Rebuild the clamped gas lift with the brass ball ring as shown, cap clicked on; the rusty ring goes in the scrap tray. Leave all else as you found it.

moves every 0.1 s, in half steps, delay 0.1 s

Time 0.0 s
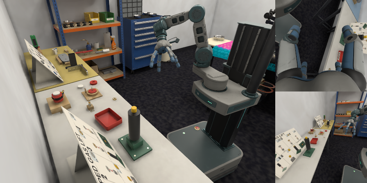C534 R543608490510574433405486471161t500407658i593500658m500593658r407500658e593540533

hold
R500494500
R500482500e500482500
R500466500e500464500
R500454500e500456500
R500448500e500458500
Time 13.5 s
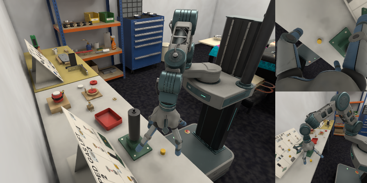C534 R525634370495600495442501581143t500420658i624500639m500581658r376500638e549533431

R481470522489494512500t500511500m500489500
R481470522487494516500t500511500m500489500
R481468522486494517500t500512500m500488500
R482468520484494516500t500511500m500488500
R481470519484494516500t500511500m500489500
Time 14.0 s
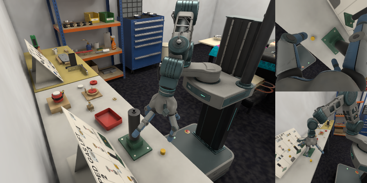C534 R520626375483597483437502578111t500436658i624500638m500566658r376500638e553526444

R480470521486492517500t500512500m500488500
R480470521486492517500t500512500m500488500
R478470520484494516500t500512499m500488500
R478470520484494516500t500512488m500488495
R479470518483492518500t500510487m500488486
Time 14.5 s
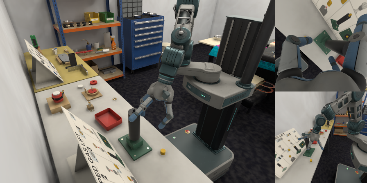C534 R514618380469590468432503573075t500455655i624500638m500549657r376500638e556521458

R477472517484492516500t500505489m500492488
R473474517484494516500t500502499m500495497
R470476513485494515500t500508496i498500502m500486496r503500502
R468478512487494516500t500503498i500500499m500495498r501500500
R465486506488494514500t500507495i497500502m500488493r503500503
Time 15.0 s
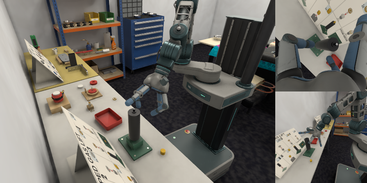C534 R506610384458577453426501568049t500465643i623500639m500533645r378500639e558519468

R463498496488496514500t500509495i495500505m500485491r506500505
R465510488489496512500i493500506m500487492r507500505
R472520480490496510500t500492502i503500497m500512501r497500497
R477522476492498507500e482520474
R479524475r495500496e483520473
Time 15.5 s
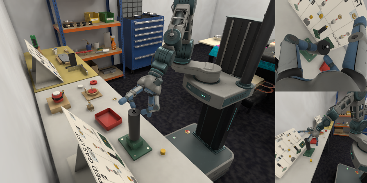C534 R498613380453569445424500565049t500464642i621500640m500532641r379500640e555522464

R482526479r497500498e483520473
R484524480
R487516486m500501500
R495506493
hold
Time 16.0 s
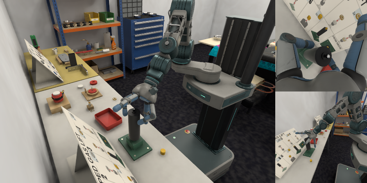C534 R494618375453569445424500565060t500461643i624500638m500539643r376500638e551526458

R500500500
hold
Rt500505488m500495488
hold
Rt500504489m500496488
Rt500504494m500496493
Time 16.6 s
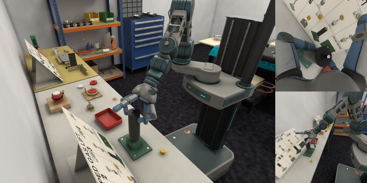C534 R494618375453569445424500565050t500466631i624500638m500534632r376500638e551526458

Rt500499500m500496496
Rm500496498
Rt500501499i500500501m500499499
Rt500505496i497500503m500496497r503500502
Rt500508494i493500506m500492494r506500506
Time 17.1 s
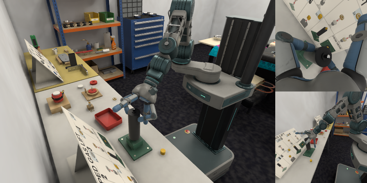C534 R494618375453569445424500565046t500467629i624500638m500532628r377500639e551526458

Rm500491494r507500506
R502490501t500508495i493500505m500489492r507500505
R502476501i493500505r507500505
R501452503i493500505r507500505
R501430503i493500505r507500505
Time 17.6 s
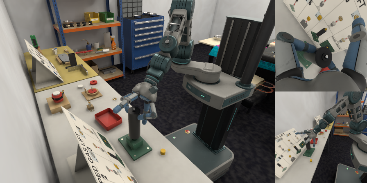C534 R494614375453569445424500565043t500469628i613500646m500531628r387500647e553524461

R499410502i493500505r507500505
R500394500i493500504m500489492r507500505
R500386500t500507496i493500504r507500504
R500384500i492500504
R501392498
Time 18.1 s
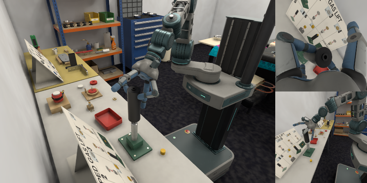C534 R494586376453569445424500565043t500469628i603500653m500531628r397500653e558518471

R501406494500498500500i494500503r503500501
R511428476500496500500r504500502
R520450450500496500500
R533470422500494500500
R541486408502492501500
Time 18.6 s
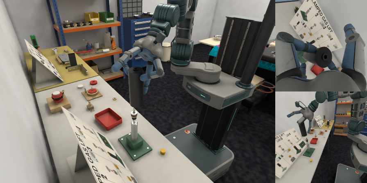C534 R498569366455569443422501562043t500469628i598500655m500531628r401500655e558518467

R542510407500490500500
R538538418500490500500
R529566434499490502500
R521588452499488502500
R516602470498486499500e485528469
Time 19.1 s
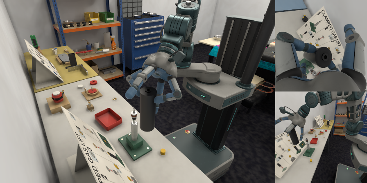C534 R507582345460569440416500554043t500469628i598500655m500531628r402500656e556521451

R510608482498488499500
R506610494497490501500m500489491r501500500
R505612496500488500500
R502612501500490500500
R499612506498494499500
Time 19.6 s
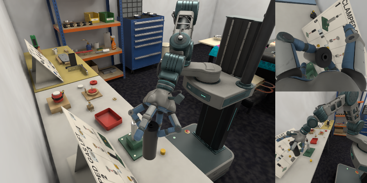C534 R509612341467569436411500546043t500469628i598500655m500531627r403500656e552530442

R500602504
R500582504500498500500
R501560503
R501538503
R501522503
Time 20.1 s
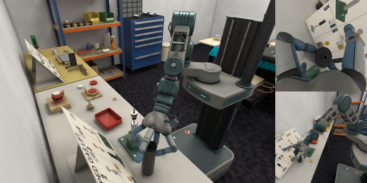C534 R509632342468569435410500544043t500468628i598500656m500531627r403500656e548538434

hold
hold
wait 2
Rt500503499m500494496
R500498500t500500501m500500499
Rt500498501m500502500
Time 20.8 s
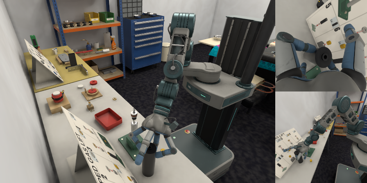C534 R509633342468569435410500544045t500468629i598500656m500531627r403500656e548538434

R500494500t500496505m500504505
R503482504t500495512i508500496m500507516r492500496
R504466509t500496512i517500490m500507517r483500490
R506442515506502497500t500496508i518500489m500505511r482500489
R507424517513506493500i517500488m500502503r483500488
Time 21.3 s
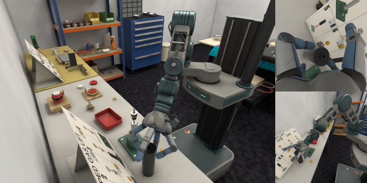C534 R510625344468570436411500545059t500462642i611500648m500540643r390500648e550534438

R505414523518510487500i512500491m500500499r488500491
R498414533525512484500
R486428547528512481500i505500496r495500496
R475444555530512482500e491492520
R467460564530512482500e485500515
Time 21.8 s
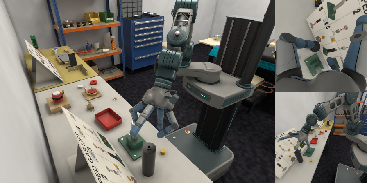C534 R508606355474586456416502554061t500460643i624500639m500540642r377500639e551526446

R460474574530514482500r499500499e481496506
R455486578528514481500e477498505
R456496576525512484500
R464504567517508489500
R475506546510504494500
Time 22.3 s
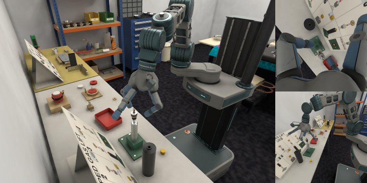C534 R499602373483596477422501562061t500460643i624500638m500540642r376500638e546525449

R488506523
hold
R499500502
hold
R500502500t500504491m500494487
R500516500t500512485m500488485
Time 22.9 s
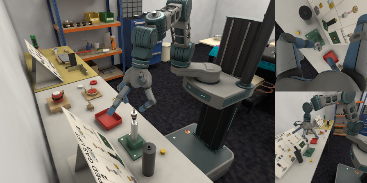C534 R496603378484597480422500563058t500461641i624500638m500538640r376500638e545525450

R500532500t500512486m500488487
R500542500t500510493m500490494
R500544500t500507498m500493498
R500536500t500501499m500498498
R500526500t500503497i498500502m500495496r504500504
